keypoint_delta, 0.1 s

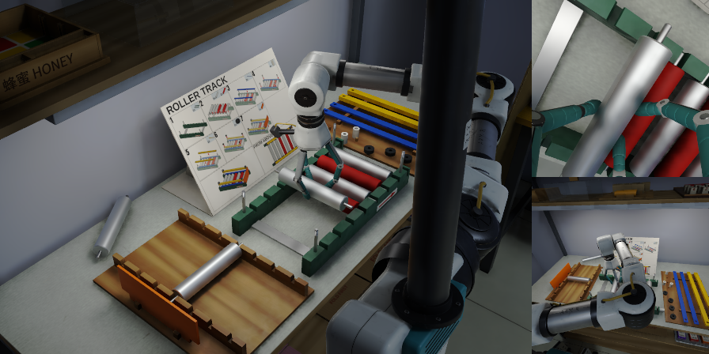R 111 898 1133, 9 99 11, 62 -14 77, 41, tips 0 -31 203, 21 11 199, -22 11 199. Base. Camera 1815, -1 61 79, 100 1 0

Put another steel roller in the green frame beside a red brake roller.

R501516500509497513491501490t500522496i496486497m505485496 B500500500
